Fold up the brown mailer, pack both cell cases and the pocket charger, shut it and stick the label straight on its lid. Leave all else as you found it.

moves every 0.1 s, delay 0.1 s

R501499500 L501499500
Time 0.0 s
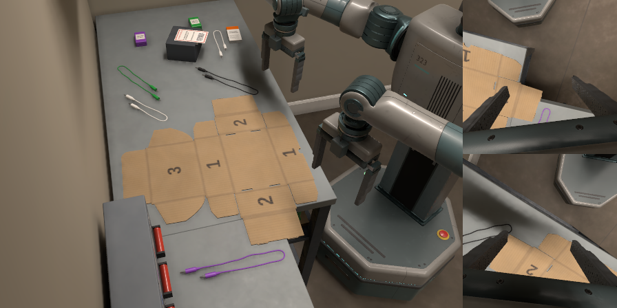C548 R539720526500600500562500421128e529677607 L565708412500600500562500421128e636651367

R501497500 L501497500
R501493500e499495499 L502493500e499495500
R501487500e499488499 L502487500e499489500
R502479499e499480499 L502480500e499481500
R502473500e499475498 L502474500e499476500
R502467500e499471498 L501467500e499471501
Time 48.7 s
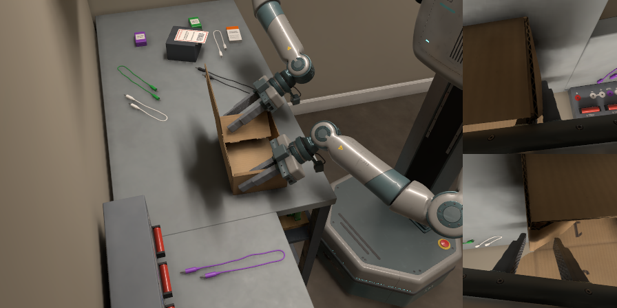C548 R498731485421554471521479404055e525662580 L507739433419556483521500402008e625704388

R493521513518501503500
R491516514513500502500
R494510511
hold
R500501502
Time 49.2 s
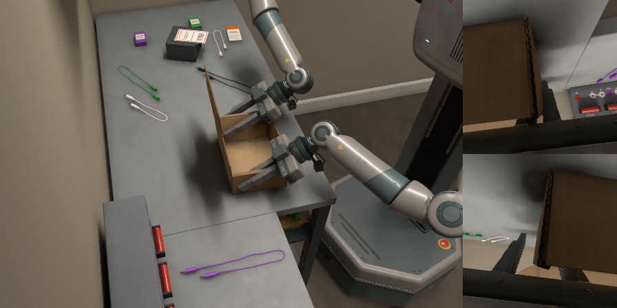C548 R496738489419556482521499402056e523664573 L507738433419556482521500402008e625704388

hold
hold
hold
R501499500501501500460
R501499500501501500460
R501498500500500501465
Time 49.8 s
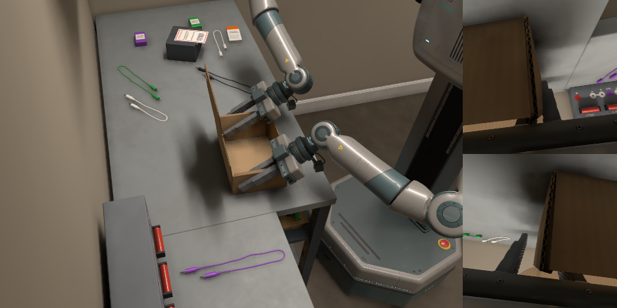C548 R496739489419556482521500402035e524664573 L507738433419556483521500402008e625704388

hold
R501498500500500501500
hold
R501497500
hold
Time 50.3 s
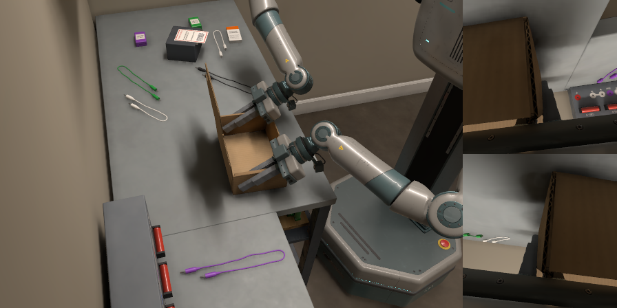C548 R495739489419556483521500402008e524664573 L507738433419556483521500402008e625705388

hold
hold
R500503500500500501507 L501504500500500500507
R500508499 L501509500500500501500
R500513499500500502500 L501514500e502505502
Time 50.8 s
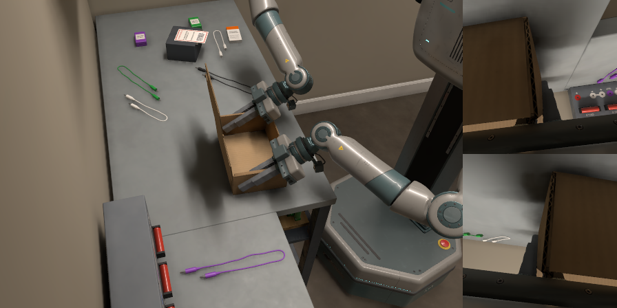C548 R495739489419556483521500402009e523664572 L507739433419556483521501402009e625705388

R500515499e501511492 L501517500500500502500e504507503
R499520499500500503500e501512491 L501522500
R499524499 L501526500500500503500
R498523499499500504500 L500526500
hold
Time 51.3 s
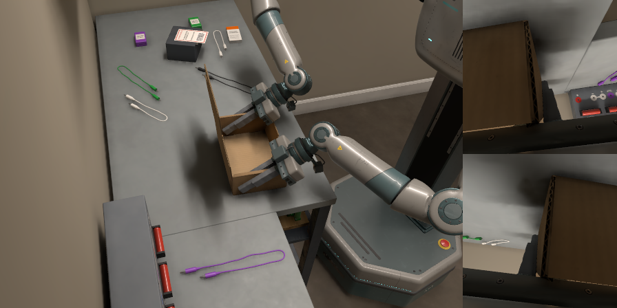C548 R496741489421558483521500402009e523664572 L507740433420558483521500402009e624704389

L499521500500500506507
hold
L498519500499500508500
hold
hold
